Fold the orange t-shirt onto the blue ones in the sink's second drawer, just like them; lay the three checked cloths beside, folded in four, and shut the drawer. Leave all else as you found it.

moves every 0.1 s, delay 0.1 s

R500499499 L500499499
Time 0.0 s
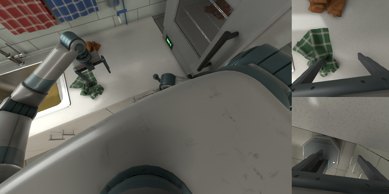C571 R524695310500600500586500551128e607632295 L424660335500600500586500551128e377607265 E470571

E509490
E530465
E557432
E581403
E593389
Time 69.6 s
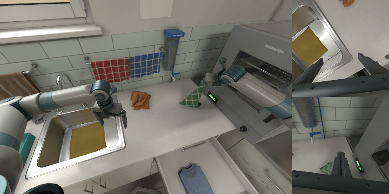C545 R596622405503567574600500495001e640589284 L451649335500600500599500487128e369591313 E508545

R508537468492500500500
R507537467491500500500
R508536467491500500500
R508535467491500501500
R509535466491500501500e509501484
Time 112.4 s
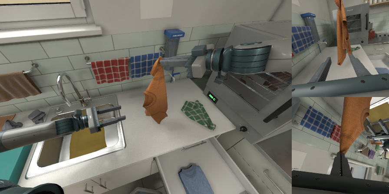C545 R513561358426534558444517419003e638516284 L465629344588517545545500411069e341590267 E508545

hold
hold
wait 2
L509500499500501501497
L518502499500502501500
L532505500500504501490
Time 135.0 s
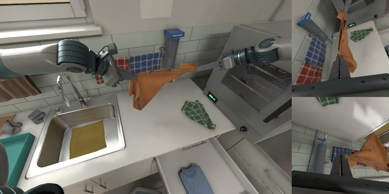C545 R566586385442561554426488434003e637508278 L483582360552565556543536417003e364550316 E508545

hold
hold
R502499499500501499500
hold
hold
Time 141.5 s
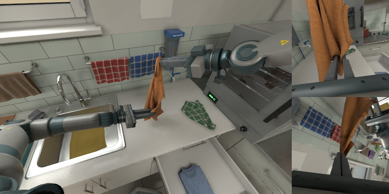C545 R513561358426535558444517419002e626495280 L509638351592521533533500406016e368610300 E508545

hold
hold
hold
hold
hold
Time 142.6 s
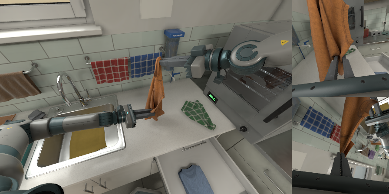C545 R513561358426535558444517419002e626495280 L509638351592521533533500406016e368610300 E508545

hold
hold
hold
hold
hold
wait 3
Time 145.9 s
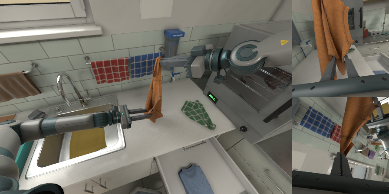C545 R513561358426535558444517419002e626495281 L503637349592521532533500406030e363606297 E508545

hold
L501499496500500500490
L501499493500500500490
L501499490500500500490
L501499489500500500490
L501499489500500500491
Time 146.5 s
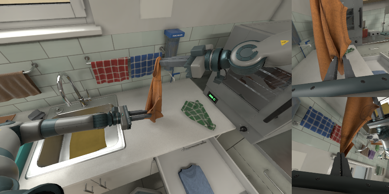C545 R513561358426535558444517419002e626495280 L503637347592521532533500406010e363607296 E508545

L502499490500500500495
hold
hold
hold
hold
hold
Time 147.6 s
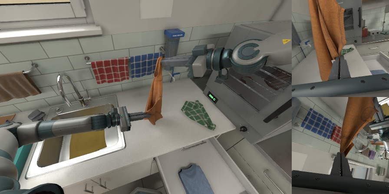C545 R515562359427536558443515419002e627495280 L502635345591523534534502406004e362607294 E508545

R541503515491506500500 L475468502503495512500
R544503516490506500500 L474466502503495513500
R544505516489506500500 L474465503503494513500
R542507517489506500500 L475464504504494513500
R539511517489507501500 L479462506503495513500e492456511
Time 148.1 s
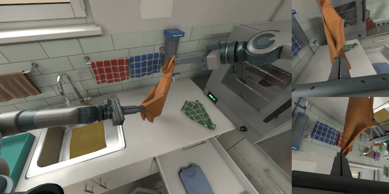C545 R529563365431543558438505422002e632497274 L493624346585534540539511409004e355592296 E508545

R536515517488508502500 L483461508503495513500e496456515
R532519516487509503500 L487459510502495513500e502458519
R530523516487510503500 L490458511502495513500
R528524515487510504500 L492457512501495513500
R528525515487510504500 L493457512501496513500
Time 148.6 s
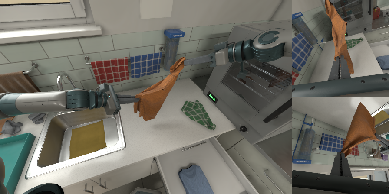C545 R544570373436551557429490430002e635499273 L486607350573548548543522412004e353576301 E508545

R527526515487509504500 L493457512501496513500
R527525516488509504500 L493456512502496513500
R527526516488510504500e500514513 L493456513502495513500
R527525515488510504500e501515513 L493457512502495513500
R523521512489508503500e501514512 L494462510501495511500
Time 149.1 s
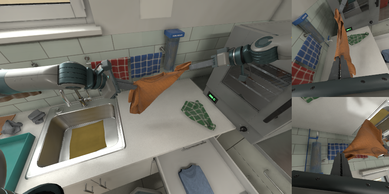C545 R555581380440558555422474443002e635502276 L483591356561559553544531416004e358561310 E508545

R519516509491506502500e500511511 L495469508501496509500
R512510506495504501500e499507508 L496480505
Re498504506 L497489501501499503500
hold
R501499499
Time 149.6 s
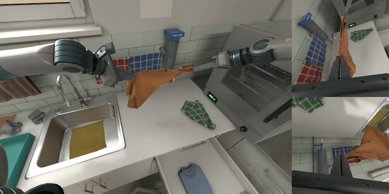C545 R560587383442561553419467451003e635506279 L482581359552564556544536418004e363551315 E508545

hold
hold
hold
hold
hold
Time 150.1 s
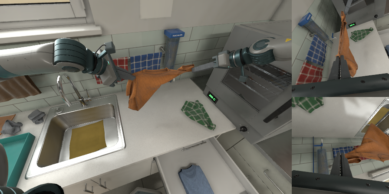C545 R560587383442562554419467451003e635506279 L482581359552564556544536418004e363550315 E508545

hold
hold
hold
hold
hold
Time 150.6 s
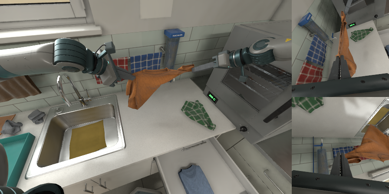C545 R560587383442562554419467451003e635506279 L482581359552564556544536418004e363550315 E508545

hold
hold
hold
hold
hold
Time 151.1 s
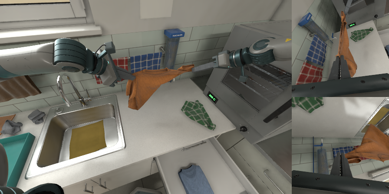C545 R560587383442562554419467451003e635506279 L482581359552564556544536418004e363550315 E508545

hold
R499498499 L500499500
R491494501500501500500 L501499505
R482490506 L504498513500499499500
R474486516 L504494526e506497506
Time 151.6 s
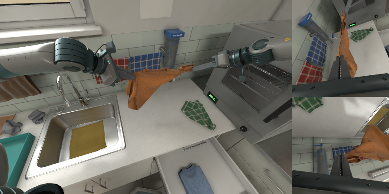C545 R560586383442562554419466451003e634506280 L482581359552564556544537418004e363550315 E508545

R470484529 L503489539
R471479545 L496481553
R475477551 L490478556
R489488521 L496488524
R503503479 L506503481
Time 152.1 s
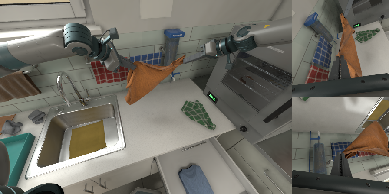C545 R549579398443562554419467452002e624503289 L481576377552564556544536418004e366549317 E508545

R516516442 L517515443
R513509456e523503478 L514509456
R498492509501500500500e496509512 L499492508
R486483546 L487483546
R492497523 L492497523e497498498
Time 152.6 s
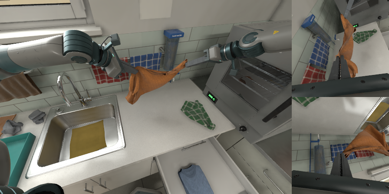C544 R551580391443561555419467452002e627503287 L484577371552564557544537418004e365550320 E508545

R503513480 L503512481e500501501
R510514459 L510514459
R510504463
hold
hold
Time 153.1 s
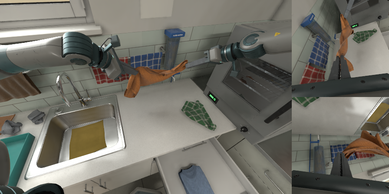C545 R552583386443561555419467452002e629503284 L485579366552564557545536418004e366549318 E508545

hold
hold
hold
hold
hold
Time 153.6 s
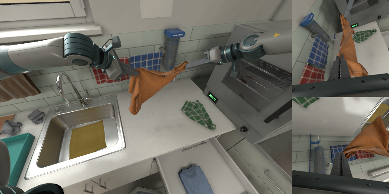C545 R552583386443562554419467452002e629503283 L485580366552564556545536418004e367549317 E508545

hold
hold
hold
R499501501
L500500500
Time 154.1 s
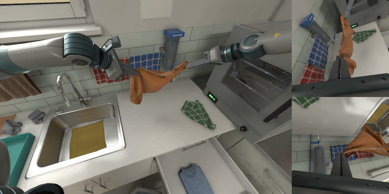C545 R552583386443562554419467452002e629503284 L485580366552564556545536418004e367549318 E508545

hold
hold
hold
hold
hold
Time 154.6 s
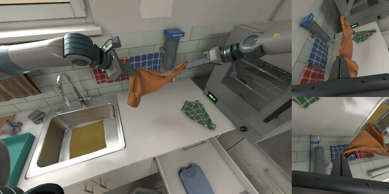C545 R552583386443562554419467452002e629503284 L485580366552564556545536418004e367549318 E508545

hold
R498496496501499500500 L501505496500501498500
R495492493502498500500 L502512493500502496500
R491486488504497500500 L503522489499503493500
R488481484506496500500 L504530487499504491500
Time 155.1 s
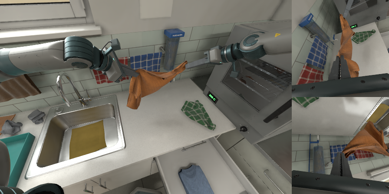C545 R551582385442561554419468451002e629503283 L485582365554563556544535417004e366551318 E508545

R486478481507495500500 L504535485499504490500
R485478480508495500500 L505538484499504489500
R485477480508495501500 L505538483499504489500
R485478480508495501500 L506538483499505488500
R486478480507495500500 L506538483499505488500
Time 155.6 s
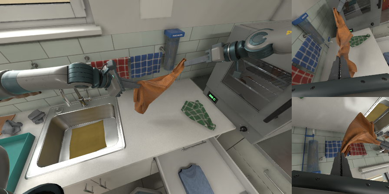C545 R546574379439555556423473443002e632500278 L488596360565555552544527415004e361564312 E508545

R485477480507495500500 L506538483499505488500
R485477480507495500500 L505538483499504489500
R484477480508495500500 L505538484498504489500
R481480480508495501500 L508536485498505489500e496530484
R477482480508495501500 L511535487498505488500e498530486
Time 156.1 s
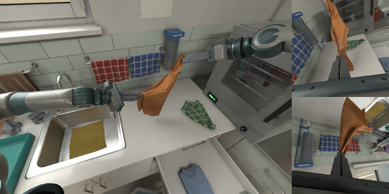C545 R540566372435550557427479435002e634498273 L490611354576545546543519411004e356578304 E508545

R472486481508495501500 L515533490498505488500
R467489481508495501500 L519532493497505488500
R463491481508495502500 L521530495497506488500
R461492481508495502500 L522529496497506488500
R460492481509495502500 L523528496497505488500
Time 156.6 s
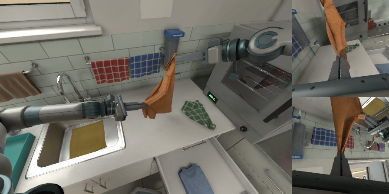C545 R530561365431543558431484429002e632495273 L496623352585534540539510408004e358591300 E508545

R461493481508495502500 L523527496497505488500
R466494483507495502500 L520523497497504490500
R473494486506496502500 L516518497498504492500
R483496490 L510511498
R491497494
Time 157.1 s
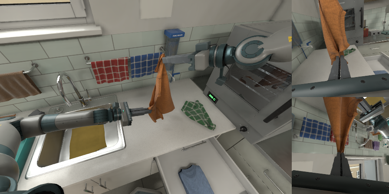C545 R515559358426535558436491424002e626493278 L504634351592522532533501405004e364603299 E508545

hold
hold
R500499498 L501499498
hold
hold
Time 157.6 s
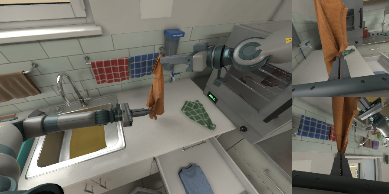C545 R513559358426534557437491423002e625492279 L505635351593521531532500405004e365605300 E508545

hold
hold
R500498497 L501498498
hold
hold
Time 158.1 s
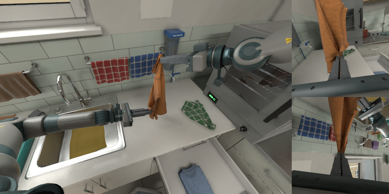C545 R513559358426534557437491423002e625492279 L505635351593521531532500405004e365605300 E508545

hold
hold
hold
L500499499500500500515
hold
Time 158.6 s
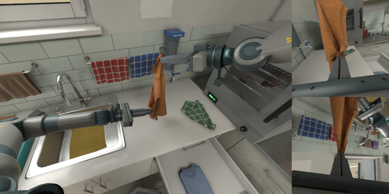C545 R513558357426534557437491423002e625492278 L505635351593521531532500405005e365605300 E508545

R501499498
hold
L499499498500500500513
L494498496
L488496494
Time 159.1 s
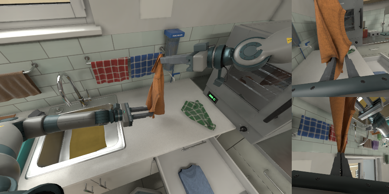C545 R513558357426534557437491423002e625492278 L505635351593521531532500405032e365605300 E508545

L482495492
L477494491500500500504
L474494490
L473494490
L475498490
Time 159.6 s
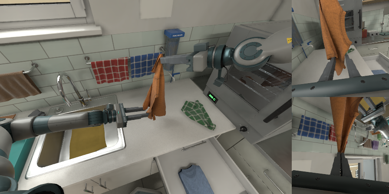C545 R513558357426534557437491423002e625492278 L498633348593521532532500405036e359601295 E508545

L476503491
L479510492
L481516493
L483520493
L484521493
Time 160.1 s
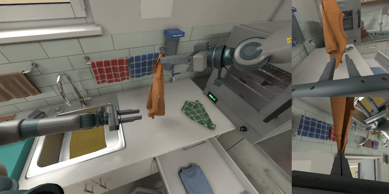C545 R513558357426534557437491423002e625492278 L488636345593521531532500405036e353596289 E508545

L486519494
L489515495
L493509497
hold
hold
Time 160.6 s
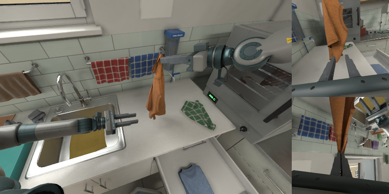C545 R513558357426534557437491423002e625492278 L484643343593521531532500405036e351598285 E508545

hold
hold
hold
hold
hold
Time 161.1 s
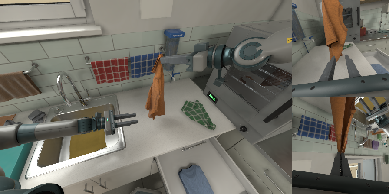C545 R513559357426534557437491423002e625492278 L483643343593521531532500405036e351598285 E508545

hold
hold
hold
hold
hold
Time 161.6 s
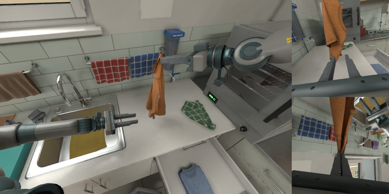C545 R513559357426534557437491423002e625492278 L483643343593521531532500405036e351598285 E508545

hold
hold
hold
hold
hold
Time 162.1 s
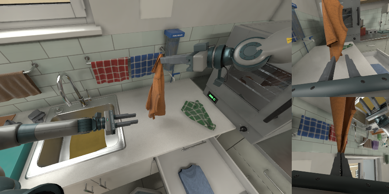C545 R513558357426534557437491423002e625492278 L483643343593521531532500405036e351598285 E508545

hold
hold
hold
hold
hold
hold
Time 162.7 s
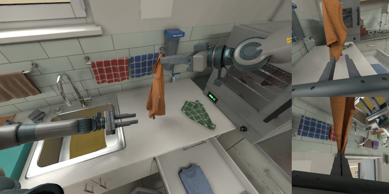C545 R513559357426534557437491423002e625492278 L483643343593521531532500405036e351598285 E508545

hold
R500499498498501501500
R501499498495502504500
R501499499491504507500
R501499499488506510500
R502499499487507511500
R502499499486507512500
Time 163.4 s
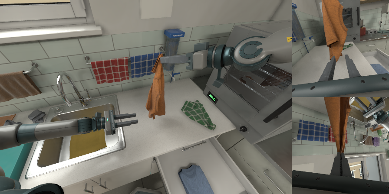C545 R513558357426534557435481427002e626493278 L483643343593521531532500405036e351598285 E508545

R502499499485507512500
R501499499485507512500
R501499499485507512500
R501499499485507512500
R502499499485507512500
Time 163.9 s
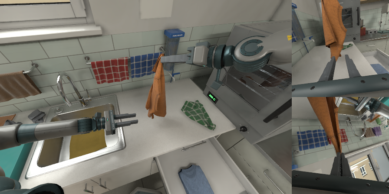C545 R513559358426534558433455441002e628496279 L483643343593521531532500405036e351598285 E508545

R502499499485507512500
R502499498485507512500
R501499498485507512500
R501499499485507512500
R501499499485507512500
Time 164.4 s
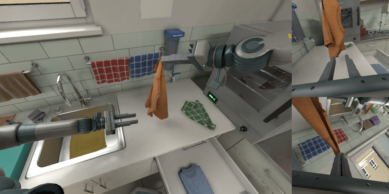C545 R514559358426534558437435457002e630498279 L483643343593521531532500405036e351598285 E508545

R501499499485507512500
R502500499485507512500
R502500499485508512500
R502499499485508512500
R501499499485507512500
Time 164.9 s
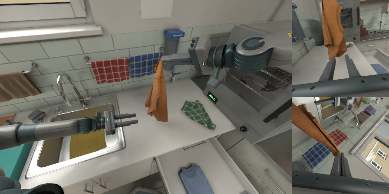C545 R514559358426535558447418481003e631501279 L483643343593521531532500405036e351598285 E508545

R501499499485507512500
R501499499485507512500
R502499499485507513500
R502499499486507513500
R502499499486507512500
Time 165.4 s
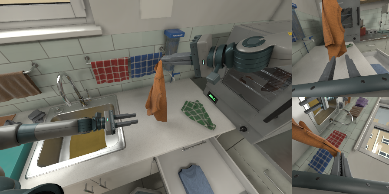C545 R514559358426535558460408504003e633503280 L483643343593521531532500405036e351598285 E508545

R502499498488506510500
R501499498490505508500
hold
hold
hold
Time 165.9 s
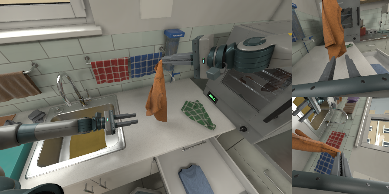C545 R515559358426534558472406520003e635506280 L483643343593521531532500405036e351598285 E508545

R500499499499500501500
hold
hold
L503499497500497500500
R501499498 L505499495500493499500
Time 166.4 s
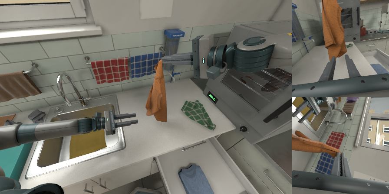C545 R515559358426534558473406521003e635506280 L483643343593521532532500405036e351598285 E508545

L507499493500489499500
L506499492500487500500
L505499492501486500500
L505499492501483500500
L506499492501480499500e531567436
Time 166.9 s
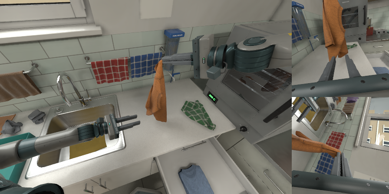C545 R515559358426534558473406521003e635506280 L486643341587520544545500411036e353611273 E508545

L506499491500477499500e543570430
L506498491500476499500e553569428
L506498490500475500500e562566426
L506498489500475500500
L507498490501476500500
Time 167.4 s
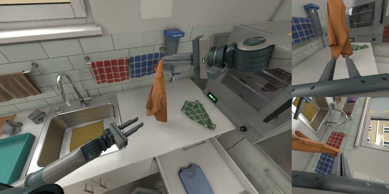C545 R515559358426534558473406521003e635506280 L489642338571520568569500428036e369638247 E508545

R500499499 L509498492501476499500
L511498495501476499500
L514498497500476499503
L516498499500476500500
L517498500500477500500
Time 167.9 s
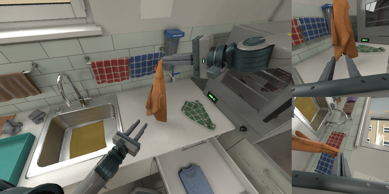C545 R515559359426534558473406521003e634506281 L493642336546518587589500454039e403656221 E508545

L514498500500482500500e583504465
L508498499500489500500e542502487
Le506503506
L501499500500494500500e508502505
L506499500501489500500
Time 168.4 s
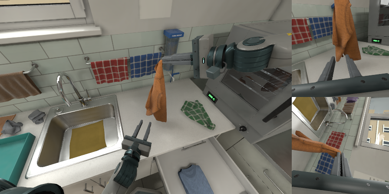C545 R515559359426534558473406521003e633507281 L497641336528519594596500471039e430659209 E508545

L510498500501487500500e552496485
L510498498500490500500e533500496
Le501505515
Le479508528
Le471509534
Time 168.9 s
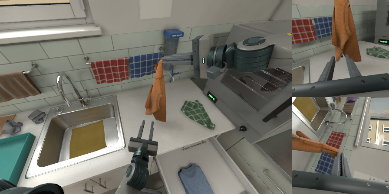C545 R515559359426534558473406521003e633506281 L500641337516518597599500483039e441659207 E508545

L501499501500495500500e494506523
L508499500501488500500e530501505
L512498499501487500500e538500502
Le520503513
Le494506528
